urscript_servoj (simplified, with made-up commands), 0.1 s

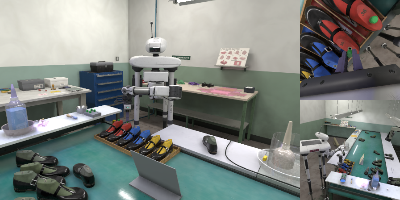R joints -19 102 82 144 76 85 -39, 406 -231 837, 0 0 -100, -100 -8 0, 14. Torso joints 522. Base. Camera 1774 -180 1326, -97 8 -24, 8 100 2
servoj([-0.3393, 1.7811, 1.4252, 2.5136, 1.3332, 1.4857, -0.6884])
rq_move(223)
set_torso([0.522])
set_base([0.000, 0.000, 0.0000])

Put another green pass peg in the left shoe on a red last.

servoj([-0.3402, 1.7615, 1.4524, 2.5169, 1.3663, 1.4849, -0.6882])
rq_move(255)
